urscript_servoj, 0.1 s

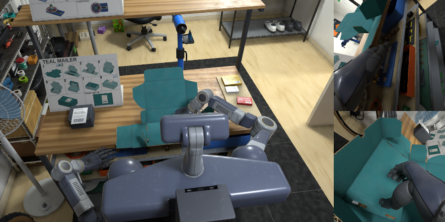R joints 32 78 -78 80 101 -72 -44, 503 -43 889, 1 0 -100, 4 100 0, 61, tips 14 9 125, 21 85 126, 4 86 126, -12 85 121, -27 86 110. L joints 107 36 -64 99 84 -94 -85, 365 393 811, 34 -4 -94, -49 85 -21, 29, tips 56 -104 74, 27 -142 99, 4 -154 102, -18 -144 98, -40 -123 85. Torso joints 483. Base. Camera -391 112 1926, 70 -6 -71, -11 -99 -2
servoj([0.5606, 1.3624, -1.3615, 1.4007, 1.7563, -1.2497, -0.7698]) # right
rq_move(93) # right
set_thumb([0.014, 0.009, 0.125]) # right
set_index([0.021, 0.085, 0.126]) # right
set_middle([0.004, 0.086, 0.126]) # right
set_ring([-0.012, 0.085, 0.121]) # right
set_little([-0.027, 0.086, 0.110]) # right
servoj([1.8589, 0.6264, -1.1234, 1.7205, 1.4687, -1.6342, -1.4841]) # left
rq_move(178) # left
set_thumb([0.056, -0.104, 0.074]) # left
set_index([0.027, -0.142, 0.099]) # left
set_middle([0.004, -0.154, 0.102]) # left
set_ring([-0.018, -0.144, 0.098]) # left
set_little([-0.040, -0.123, 0.085]) # left
set_torso([0.483])
set_base([0.000, 0.000, 0.0000])

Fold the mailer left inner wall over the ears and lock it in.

servoj([0.5602, 1.3637, -1.3604, 1.4005, 1.7573, -1.2508, -0.7689]) # right
rq_move(89) # right
set_thumb([0.015, 0.008, 0.125]) # right
set_ring([-0.012, 0.086, 0.121]) # right
set_little([-0.027, 0.088, 0.110]) # right
servoj([1.8192, 0.5512, -1.0811, 1.7682, 1.3976, -1.6611, -1.4530]) # left
rq_move(177) # left
set_thumb([0.056, -0.104, 0.075]) # left
set_index([0.027, -0.144, 0.096]) # left
set_middle([0.004, -0.153, 0.102]) # left
set_little([-0.040, -0.123, 0.084]) # left
set_base([0.000, 0.000, -0.0001])
